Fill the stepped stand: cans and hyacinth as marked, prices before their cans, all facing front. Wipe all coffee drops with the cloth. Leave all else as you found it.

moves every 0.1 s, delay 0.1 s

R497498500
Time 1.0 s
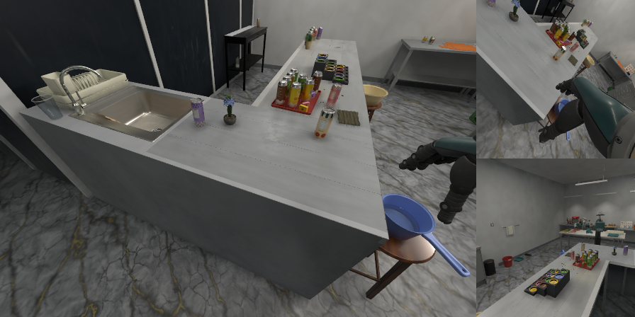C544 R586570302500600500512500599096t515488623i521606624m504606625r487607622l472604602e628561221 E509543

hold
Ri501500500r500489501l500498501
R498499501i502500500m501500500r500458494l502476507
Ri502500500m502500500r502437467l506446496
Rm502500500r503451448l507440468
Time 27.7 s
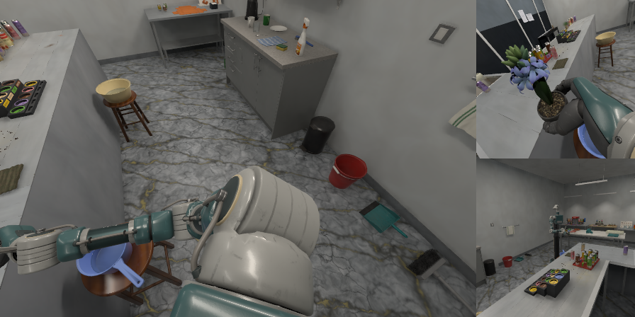C551 R345634269428552455448500585063t516508624i523587626m506585625r490543556l478542551e470627296 E424551

B509467509
B510465509
B511462510
B512459511
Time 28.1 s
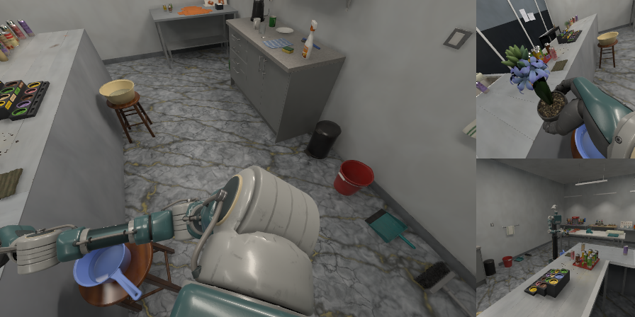C551 R345634269428552455448500585063t516508624i523587626m506585625r490543556l478542551e470627296 E424551

B513457512
B514455512
B514452512
B514450513
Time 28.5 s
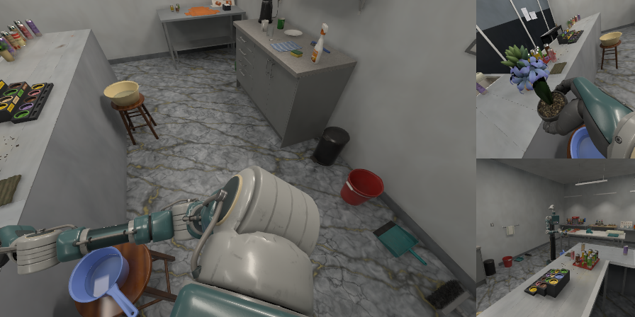C551 R345634269428552455448500585063t516508624i523587626m506585625r490543556l478542551e470627297 E424551

B515448514
B516447514
B516445514
B517443515
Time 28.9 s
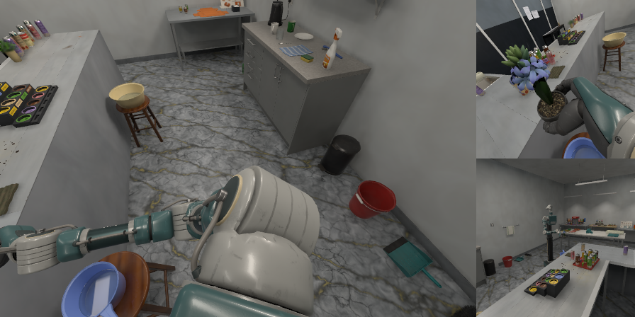C551 R344634269428552455448500585063t516508624i523587626m506585625r490543556l478542551e470627294 E424551

B517442516
B518441516
B518440516
B518439516
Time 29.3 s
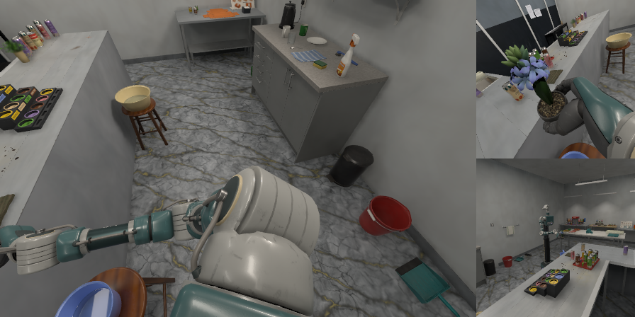C551 R344634269428552455448500585063t516508624i523587626m506585625r490543556l478542551e470627297 E424551

B518439516
B518439516
B518438517
B518438517
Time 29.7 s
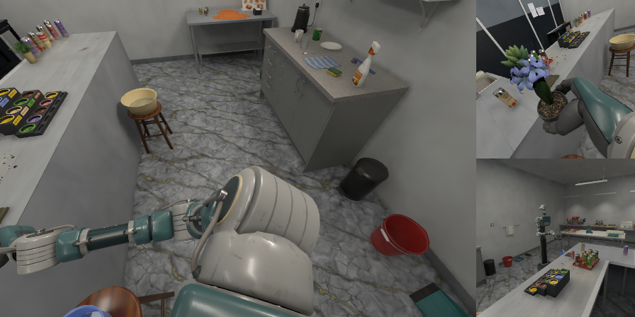C551 R345634269428552455448500585063t516508624i523587626m506585625r490543556l478542551e470627297 E424551

B518438517
B519438516
B518439516
B518440516
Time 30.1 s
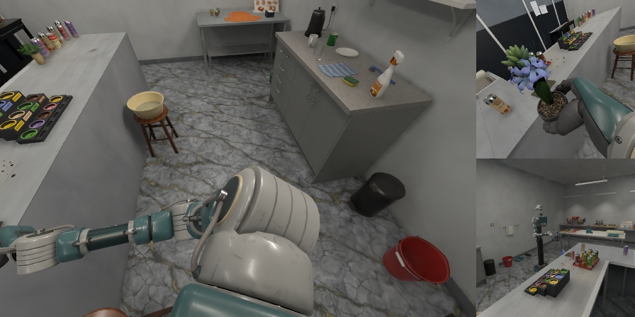C551 R344634269428552455448500585063t516508624i523587626m506585625r490543556l478542551e470627294 E424551

B517441516
B517442515
B517443515
B517444515
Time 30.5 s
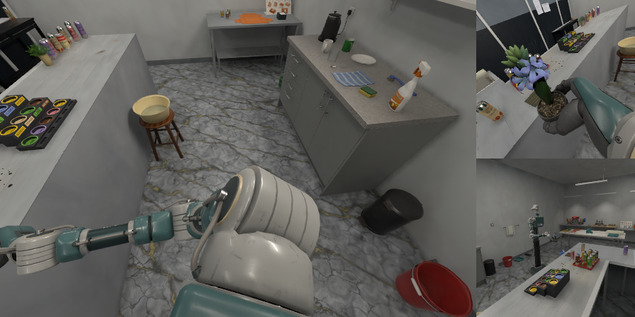C551 R345634269428552455448500585063t516508624i523587626m506585625r490543556l478542551e470627294 E424551

B516446515
B515448514
B515450513
B514451512
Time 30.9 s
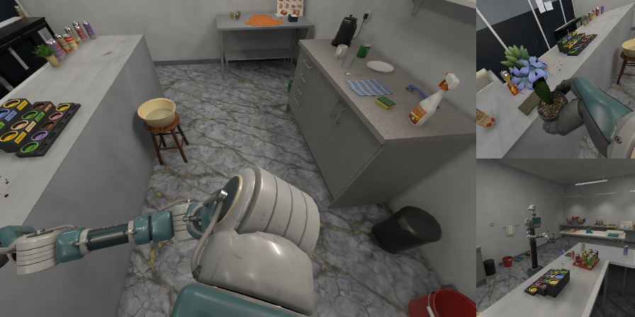C552 R345634269428552455448500585063t516508624i523587626m506585625r490543556l478542551e471627294 E424551

B513453512
B513456512
B512459511
B512461510
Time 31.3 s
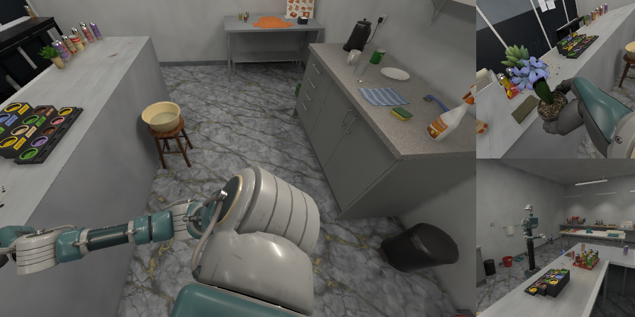C552 R344633269428552455447500585063t516508624i523587626m506585625r490543556l478542551e470627295 E424551

B510464510
B510467509
B509470508
B508472507
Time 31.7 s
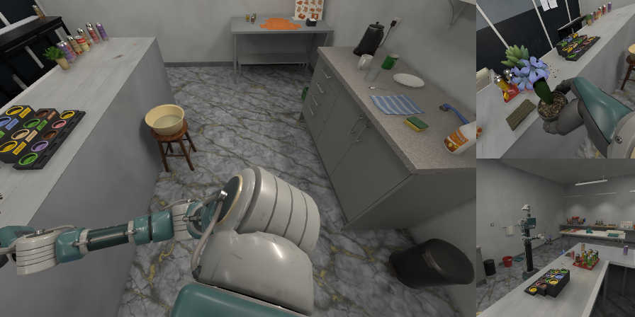C552 R345634269428552455447500585063t516508624i523587626m506585625r490543556l478542551e471627293 E424551

B507475507
B506479506
B505482505
B504486504
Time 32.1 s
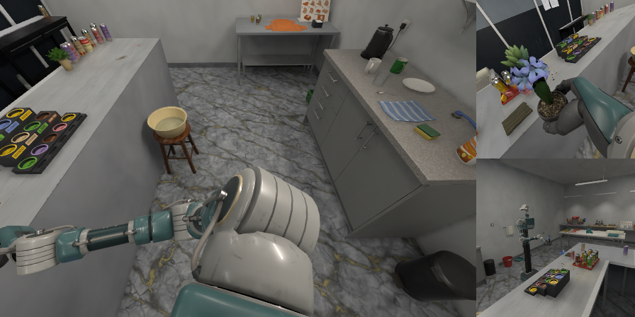C552 R345634269428552455448500585063t516508624i523587626m506585625r490543556l478542551e470627294 E424551

B503489503
B502492502
B501495501
hold
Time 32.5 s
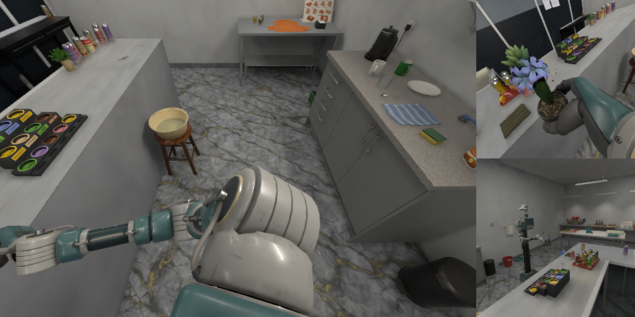C551 R345634269428552455447500585063t516508624i523587626m506585625r490543556l478542551e471627294 E424551

hold
hold
E505500
E525498
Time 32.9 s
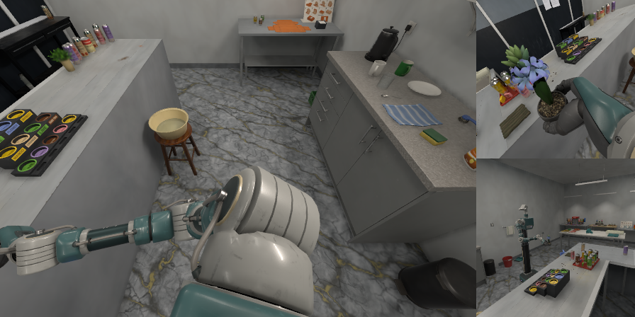C551 R345634269428552455448500585063t516508624i523587626m506585625r490543556l478542551e470627294 E424551

E556495
E592491
E619488
E632487
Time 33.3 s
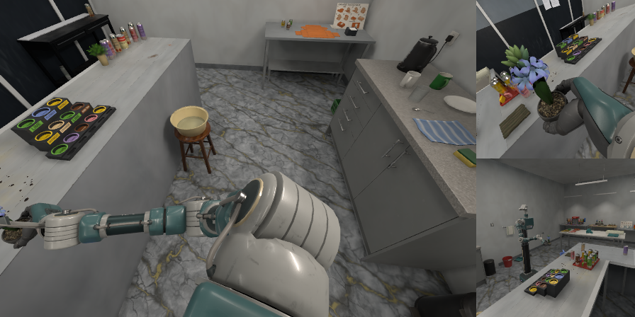C551 R354634296421552468463500593063t516508624i523587626m506585625r490543556l478542551e482627298 E434550

E628487
E607490
E573493
hold
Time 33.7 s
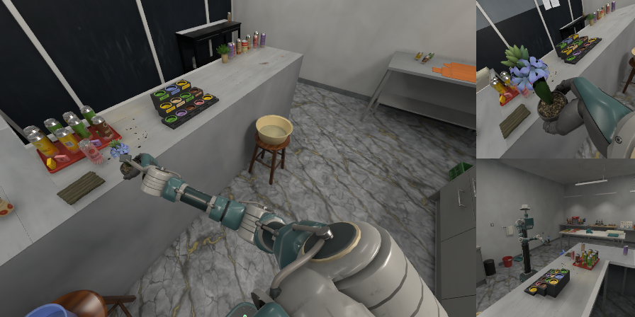C548 R407635361416552512515500599063t516508624i523587626m506585625r490543556l478542551e520628299 E464547

hold
hold
hold
hold
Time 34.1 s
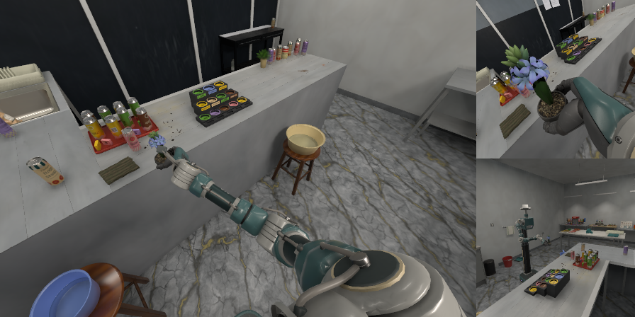C547 R426635372418552524528500596063t516508624i523587626m506585625r490543556l478542551e529629296 E472546

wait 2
B501499500
B505499500
B509498500
B514497500
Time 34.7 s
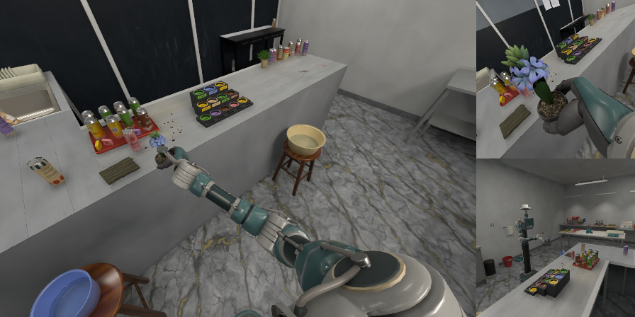C547 R426635373418552524528500596063t516508624i523587626m506585625r490543556l478542551e529629296 E472546

B518496500
B523495500
B527494500
B530493500
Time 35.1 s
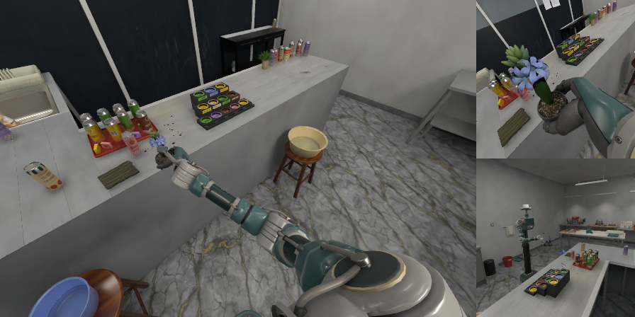C547 R426635373418552524528500596063t516508624i523587626m506585625r490543556l478542551e529629296 E472546

B534493500
B537492500
B541491500
B543490500
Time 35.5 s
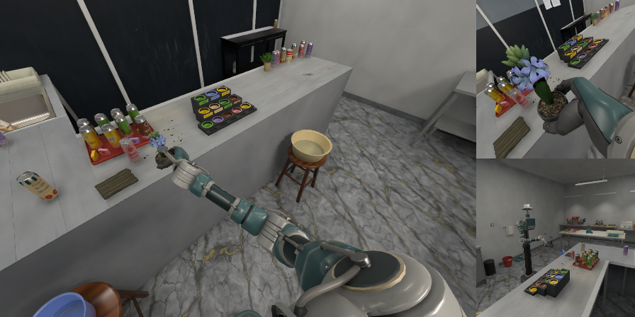C547 R427635373418552524528500596063t516508624i523587626m506585625r490543556l478542551e529629296 E472546

B547490500
B549490500
B552489500
B553488500
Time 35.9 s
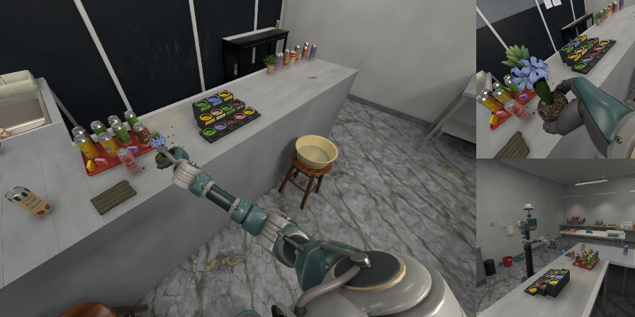C547 R426635373418552524528500596063t516508624i523587626m506585625r490543556l478542551e530629293 E472546

B555488500
B556488500
B557488500
B557487500
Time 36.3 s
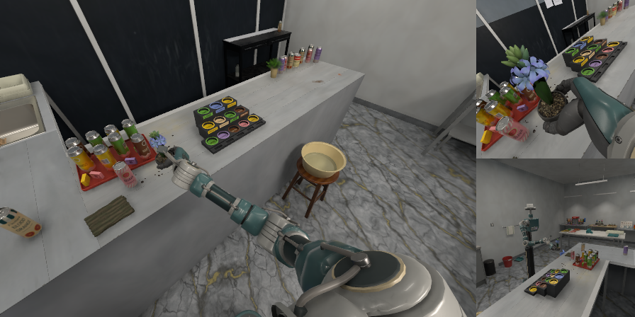C547 R427635373418552524528500596063t516508624i523587626m506585625r490543556l478542551e530629293 E472546

B558487500
B558487500
B557488500
B556488500
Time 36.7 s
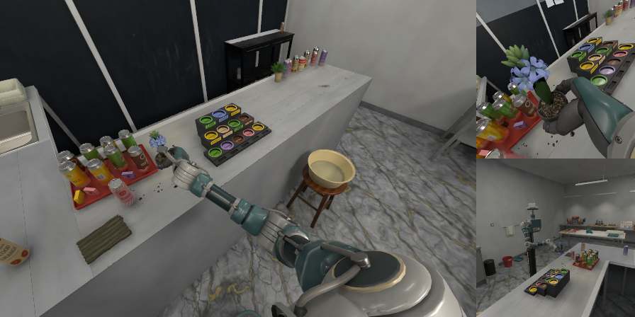C547 R427635372418552524528500596063t516508624i523587626m506585625r490543556l478542551e530629296 E472546

B555488500
B554488500
B552488500
B550489500
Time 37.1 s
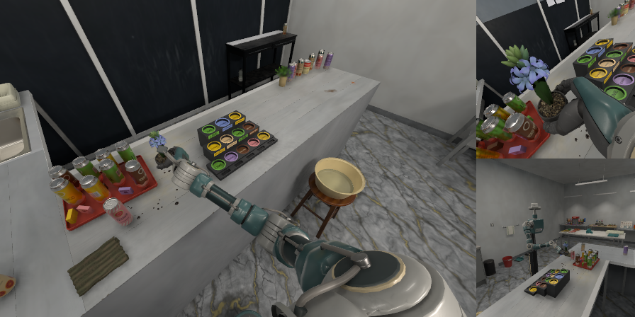C547 R427635372418552524528500596063t516508624i523587626m506585625r490543556l478542551e530629293 E472546

B548490500
B545490500
B542491500
B539491500
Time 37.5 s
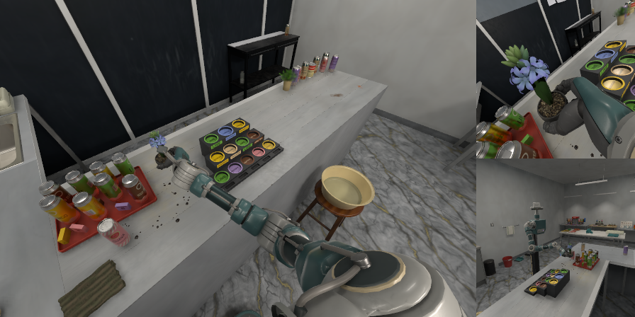C547 R427635372418553524528500596063t516508624i523587626m506585625r490543556l478542551e530629295 E472546

B536492500
B532493500
B527494500
B523495499
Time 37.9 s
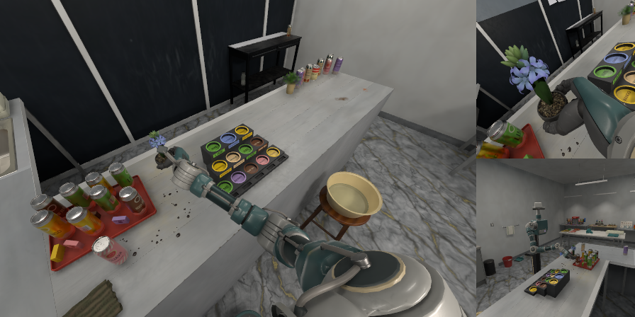C547 R427635372418553524528500596063t516508624i523587626m506585625r490543556l478542551e530629295 E472546

B520496500
B516497500
B511498500
B506498500
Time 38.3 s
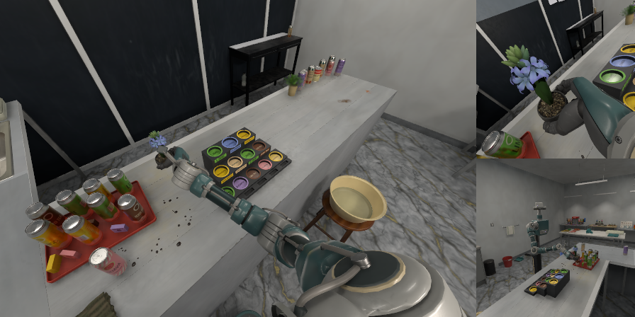C547 R427635372418553524528500596063t516508624i523587626m506585625r490543556l478542551e530629295 E472546

hold
hold
hold
hold
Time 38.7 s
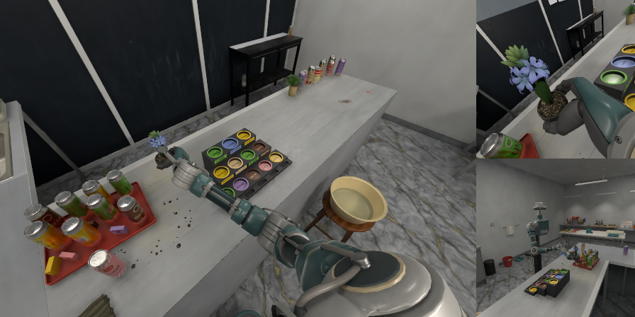C547 R427635372418552524528500596063t516508624i523587626m506585625r490543556l478542551e530629296 E472546

hold
R510500506500505500500
R521501512500511500500
R531502518500516500500e502503496
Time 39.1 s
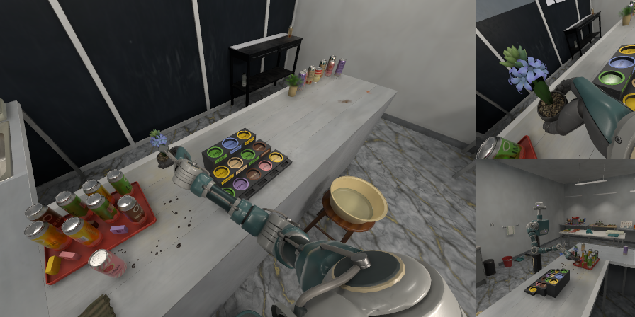C547 R431636375420553529535501594063t516508624i523587626m506585625r490543556l478542551e530629294 E472546

R535502522501518500500e506498504
R538502525501519499500e506496507
R538502525500520499500e500497504
R537502525500520500500e495499502
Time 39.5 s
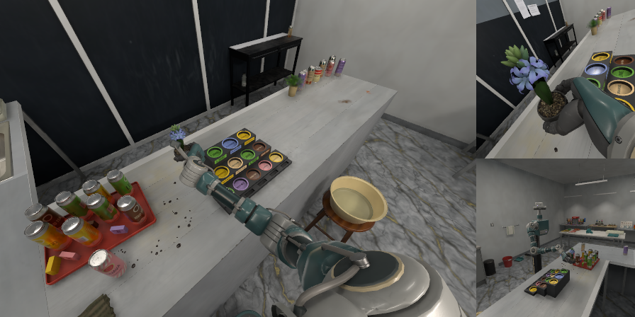C547 R444637385429553547555500584063t516508624i523587626m506585625r490543556l478542551e532629295 E472546

R536501525500520500500e493498502
R537502525500520500500e492496504
R537502525500520500500e492493508
R537503525500520500500e497488516
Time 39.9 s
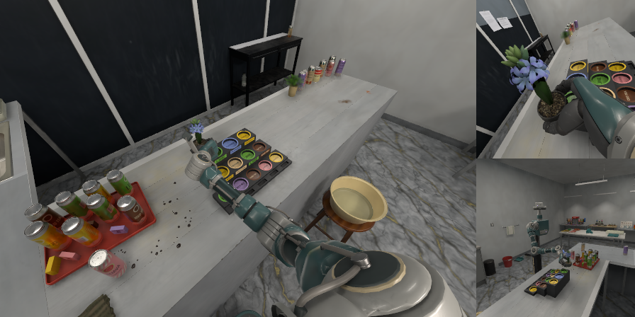C547 R462639399447553566578501562063t516508624i523587626m506585625r490543556l478542551e529628297 E472546

R537502525500520499500e496486519
R538501526500520499500e492486517
R537501525500520500500e487486515
R535501524500519500500e486484516
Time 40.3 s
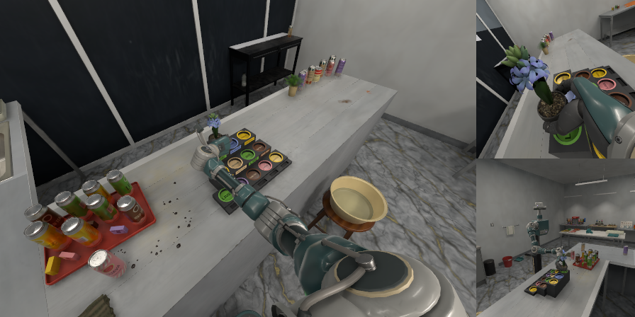C547 R478640411468553578593500538063t516508624i523587626m506585625r490543556l478542551e526622303 E472546

R532502522500516500500e487483516
R525504517500510500500e493487513
R517506511
R509504504
